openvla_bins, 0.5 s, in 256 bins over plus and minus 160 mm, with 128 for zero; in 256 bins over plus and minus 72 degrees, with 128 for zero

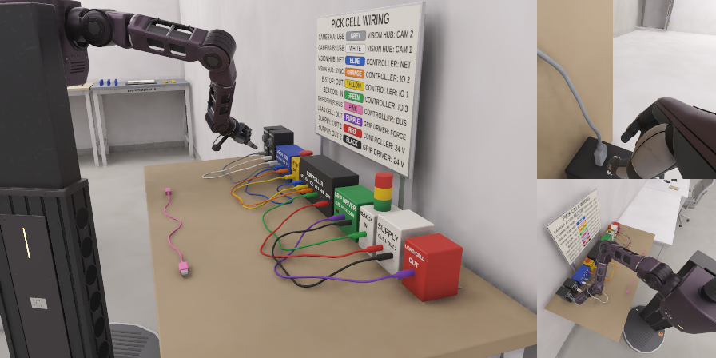R -53 -117 1530, 79 48 38, -27 -29 92, 12, tips 13 22 105, 13 57 105, 6 37 61, -9 35 53, -18 33 47. Base. Camera 417, -2 -95 -30

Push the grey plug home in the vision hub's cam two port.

121 119 123 128 128 128 38 128 128 128 128 128 128 127 128 129 128 127 128 128 127 129 128 128 128
